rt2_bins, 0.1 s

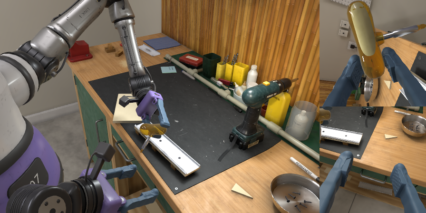R 430 10 1071, 44 77 -46, 81 -57 -17, 56. L 406 262 1016, 55 -82 -15, -52 -20 -83, 28. Camera 571 -353 1513, -22 81 -55, 97 26 0

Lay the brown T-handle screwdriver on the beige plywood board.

0 128 128 128 128 128 128 113 117 143 128 128 128 128 254
